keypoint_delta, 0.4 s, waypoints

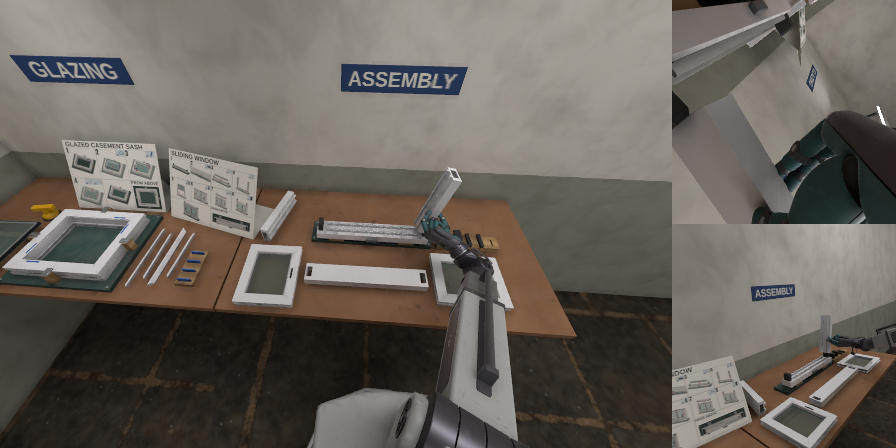R 341 670 647, 3 -29 96, -100 -4 2, 24, tips 20 23 122, 23 63 123, 6 61 122, -8 28 64, -17 31 56. Base. Head 5 48. Camera 873, 0 74 67, 100 0 0

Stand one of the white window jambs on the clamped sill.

R501496500484497499513504500t500525492i498487497m500490496r500500500l500500501 B500500500 E496498
